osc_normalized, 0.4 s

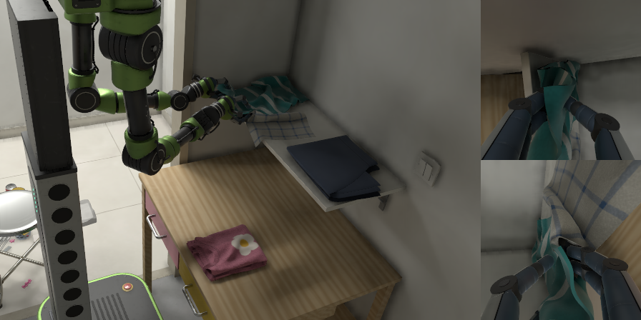R 620 77 1123, 89 21 -40, -33 -29 -90, 17, tips 0 -18 145, 12 16 146, -12 17 147. L 614 236 1136, 91 24 -33, 37 -18 91, 0, tips 0 8 146, 12 -5 148, -12 -4 147. Base. Camera -280 -1381 2104, 43 69 -58, 88 -46 10

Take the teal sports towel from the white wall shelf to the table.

[-0.018, 0.023, 0.009, 0.002, -0.012, 0.014, 0.74, 0.000, 0.000, 0.000, 0.000, 0.000, 0.000, 0.000, -0.007, 0.000, 0.000, 0.000, 0.000, 0.000, 0.000, 0.000, 1.00, 0.000, 0.000, 0.000, 0.000, 0.000, 0.000, 0.000, 0.000, 0.000, 0.000, 0.000, 0.000]
